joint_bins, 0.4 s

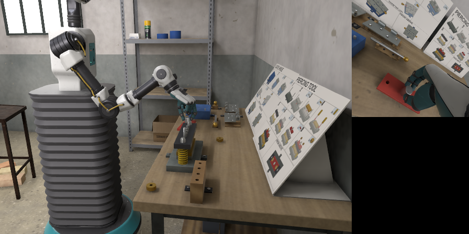R joints 29 -4 100 -15 -90 13, 555 -237 56, 0 0 -100, 96 -29 0, 13, tips 15 33 124, 24 62 125, 6 59 125, -10 40 61, -21 39 55. Torso joints 333. Base. Camera 534 -1414 411, -2 96 -28, 100 2 -1

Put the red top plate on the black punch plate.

156 127 138 126 90 120 1 128 128 128 128 128 128 128 128 128 128 129 126 127 129 126 128 128 128 128
